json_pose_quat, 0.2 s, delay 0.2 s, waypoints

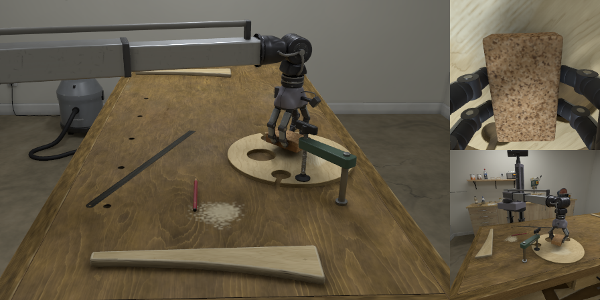R 600 891 58, -1 0 -100, -2 -100 0, 57, tips 18 -37 146, 18 36 146, -18 36 146, -18 -36 146. Camera 1294 -129 559, -62 67 -41, 74 68 1
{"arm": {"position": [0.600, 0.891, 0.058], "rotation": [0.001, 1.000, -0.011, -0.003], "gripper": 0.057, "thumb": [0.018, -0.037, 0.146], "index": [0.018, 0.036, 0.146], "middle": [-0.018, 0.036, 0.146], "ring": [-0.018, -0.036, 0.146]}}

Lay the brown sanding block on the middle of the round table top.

{"arm": {"position": [0.630, 0.889, 0.058], "rotation": [-0.002, 0.997, -0.072, 0.001], "gripper": 0.041, "thumb": [0.018, -0.024, 0.144], "index": [0.018, 0.017, 0.142], "middle": [-0.018, 0.017, 0.142], "ring": [-0.018, -0.016, 0.142]}}
